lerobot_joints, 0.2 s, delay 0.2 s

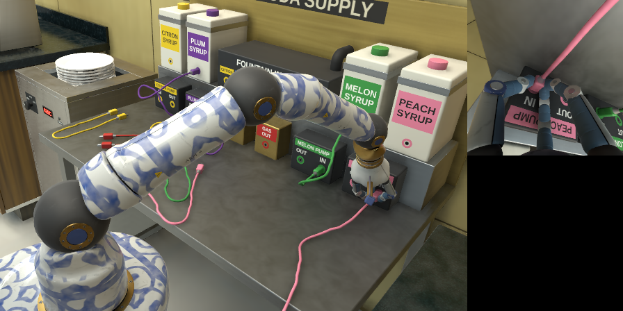R joints 24 56 6 64 11 35 -118, 738 -207 52, 48 3 -88, 2 100 4, 8, tips 0 -27 145, 5 0 146, -4 1 146. Torso joints 475. Base. Camera -176 -522 648, 66 57 -49, 67 -74 4
{"j1.pos": 24.3, "j2.pos": 55.5, "j3.pos": 6.4, "j4.pos": 63.7, "j5.pos": 11.3, "j6.pos": 35.3, "j7.pos": -117.7, "grip.pos": 6, "thumb_x.pos": 0.0, "thumb_y.pos": -26.9, "thumb_z.pos": 145.2, "index_x.pos": 5.3, "index_y.pos": 0.1, "index_z.pos": 146.2, "middle_x.pos": -4.2, "middle_y.pos": 0.7, "middle_z.pos": 146.4, "t1.pos": 474.9, "forward.pos": 0.0, "left.pos": 0.0, "turn_left.pos": 0.0}

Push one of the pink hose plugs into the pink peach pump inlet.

{"j1.pos": 25.5, "j2.pos": 54.3, "j3.pos": 7.7, "j4.pos": 66.1, "j5.pos": 11.6, "j6.pos": 33.8, "j7.pos": -119.5, "grip.pos": 20, "thumb_x.pos": 0.0, "thumb_y.pos": -1.5, "thumb_z.pos": 132.9, "index_x.pos": -28.0, "index_y.pos": -16.5, "index_z.pos": 114.2, "middle_x.pos": 28.5, "middle_y.pos": -16.3, "middle_z.pos": 114.8, "t1.pos": 475.0, "forward.pos": 0.6, "left.pos": 0.0, "turn_left.pos": 0.1}
